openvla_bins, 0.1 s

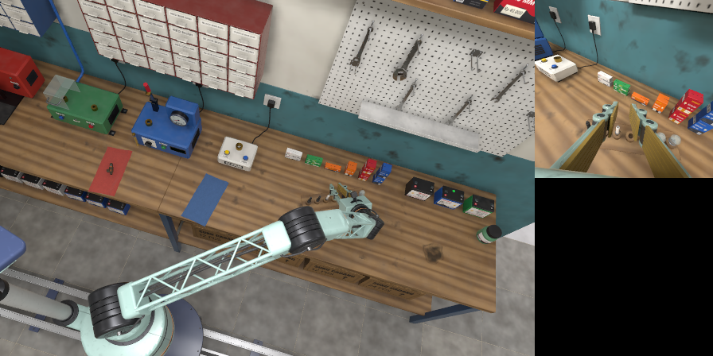R 330 50 1844, -24 -42 88, 97 -13 20, 29. Camera 1818, 11 -43 -90

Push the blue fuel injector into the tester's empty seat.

143 135 136 128 128 128 42
